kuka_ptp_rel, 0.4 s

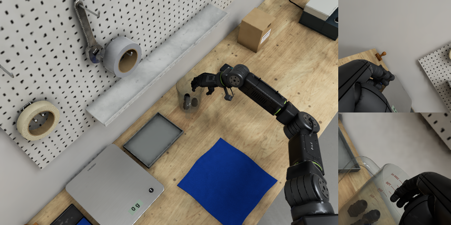R joints -44 55 70 84 76 -58 -26, 297 -730 128, 17 -17 -97, 93 -30 22, 46, tips 13 10 104, 18 69 106, 3 69 105, -10 69 102, -23 72 92. L joints 29 36 -5 116 92 -62 77, 494 117 305, -14 -99 3, -95 15 29, 81, tips 13 10 103, 18 -89 104, 3 -89 105, -11 -90 102, -24 -88 86. Torso joints 771. Camera 452 51 1232, -1 -53 -85, -100 6 -3

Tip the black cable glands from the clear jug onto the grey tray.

R: PTP_REL {A1 1.53, A2 -1.39, A3 -3.45, A4 -1.12, A5 -0.11, A6 2.78, A7 -1.74}
R: GRIP(46.6)
